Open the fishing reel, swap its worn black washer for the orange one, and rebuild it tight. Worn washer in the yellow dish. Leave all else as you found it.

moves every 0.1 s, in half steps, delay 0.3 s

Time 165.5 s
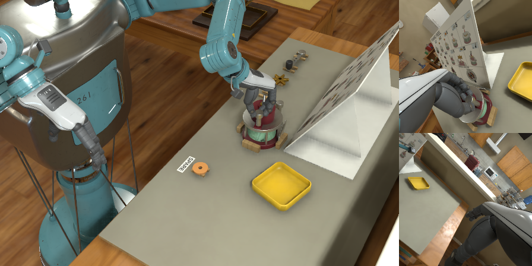C543 R442653408500600500584500445096t515488623i521606624m504606625e363643398 L534698484501600500411500455013t514468624i525440626m507441625e514644546

L500498498500502500500t501496499i499502499m500502499
L500498498500514500500t500501500i500499500m500499500e497480510
L500498500500554500500t500501500i500499500m500499500e504474545
L500496500500592502500t500502500i500498500m500498500
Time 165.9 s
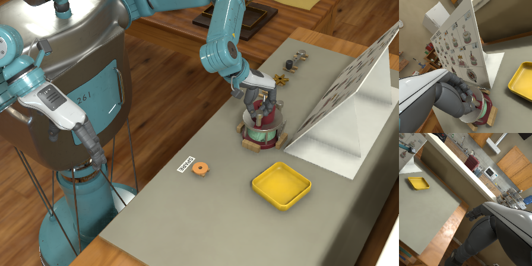C543 R442653408500600500584500445096t515488623i521606624m504606625e363643398 L534698484501600500411500455014t514469624i525440626m506440625e514643546

L500498502500610502500t500502500i500498500m500498500
L500496502500612500500t500504500i500496500m501496500
L498498502500612500500t500502500i500497500
L500498502500612500500i500497500m500497500
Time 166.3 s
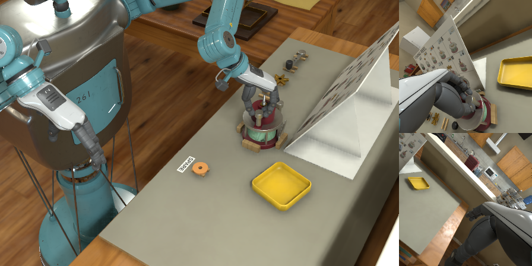C543 R442653408500600500584500445096t515488623i521606624m504606625e363643398 L534698484500600500400500510019t514471624i525437626m506438625e516641560

L502500502498604502500i499498500e503528569
L502498500498598502500i499499500
L502500500500594502500t501499500
L502502500500592500500
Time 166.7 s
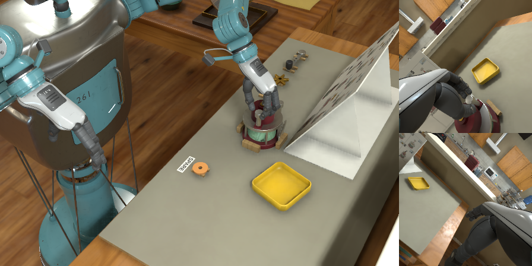C543 R442653408500600500584500445096t515488623i521606624m504606625e363643398 L534697485500600500438500578025t514473624i525434626m507434625e518647577

L502502500500592500500e506526483
L502502500500596500500
L502502498500602500500
L500504498500608500500
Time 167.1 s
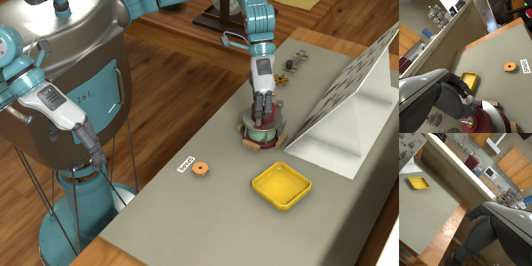C543 R442653408500600500584500445096t515488623i521606624m504606625e363643398 L534697485500600501501499600024t515473624i524433626m506434625e519653578

L502506500500612500500t499502500
L500504500500610500500e482502373
L498504498502604500500
L498500498502570498500
